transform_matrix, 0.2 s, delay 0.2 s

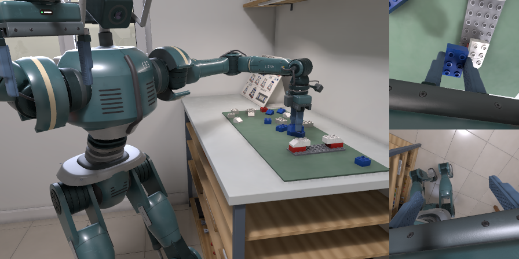R 315 -273 1194, 0 0 -100, 0 -100 0, 110. L 360 525 929, -1 0 -100, 77 -64 -1, 31. Base. Camera 827 -465 1266, -67 68 -31, 72 69 -4
right matrix: 1.000 -0.001 0.001 0.315 -0.001 -1.000 0.001 -0.273 0.001 -0.001 -1.000 1.194; gripper: 0.110
left matrix: 0.639 0.769 -0.008 0.360 0.769 -0.639 0.002 0.525 -0.003 -0.007 -1.000 0.929; gripper: 0.031
base: 0.000 0.000 0.000

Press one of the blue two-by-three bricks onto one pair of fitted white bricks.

left matrix: 0.578 0.816 -0.006 0.397 0.816 -0.578 0.002 0.503 -0.002 -0.006 -1.000 0.917; gripper: 0.000
